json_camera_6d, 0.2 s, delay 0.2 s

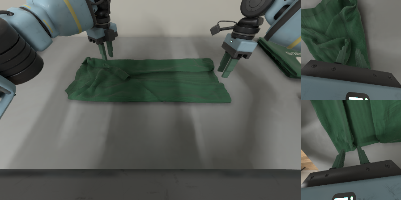R 285 -112 452, -6 75 66, 11 -65 75, 38. L -193 -200 523, -9 65 75, 50 -62 60, 28. Base. Head 0 56. Camera 392, 0 -56 -83
{"right": {"position": [0.285, -0.112, 0.452], "rotation": [-0.992, -0.119, 0.048, 0.115, -0.655, 0.747], "gripper": 0.038}, "left": {"position": [-0.193, -0.200, 0.523], "rotation": [-0.861, -0.430, 0.271, 0.500, -0.623, 0.601], "gripper": 0.028}, "base": [0.000, 0.000, 0.000], "head": [0.001, 0.978]}

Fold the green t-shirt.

{"right": {"position": [0.268, -0.126, 0.426], "rotation": [-0.937, -0.327, 0.123, 0.323, -0.680, 0.658], "gripper": 0.042}, "left": {"position": [-0.194, -0.212, 0.506], "rotation": [-0.809, -0.508, 0.296, 0.578, -0.599, 0.554], "gripper": 0.036}, "base": [0.000, 0.000, 0.000], "head": [0.001, 0.976]}
